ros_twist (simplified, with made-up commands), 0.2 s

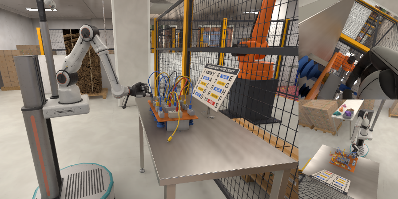R 659 -133 1019, 95 -25 -17, 25 97 0, 0, tips 24 51 155, 26 78 157, 9 64 89, -14 61 80, -31 59 72. Base. Camera 205 -1385 1368, 31 91 -28, 95 -32 -1

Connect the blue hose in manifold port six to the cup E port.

twist: {linear: {x: 0.010, y: 0.003, z: -0.023}, angular: {x: 0.00, y: 0.00, z: 0.00}}
gripper: {position: 0.000}
thumb: {thumb_x: 0.000, thumb_y: 0.000, thumb_z: 0.000}
index: {index_x: 0.000, index_y: 0.000, index_z: 0.000}
middle: {middle_x: 0.000, middle_y: 0.000, middle_z: 0.000}
ring: {ring_x: 0.000, ring_y: 0.000, ring_z: 0.000}
little: {little_x: 0.000, little_y: 0.000, little_z: 0.000}
cmd_vel: {linear: {x: 0.000, y: 0.000}, angular: {z: 0.00}}
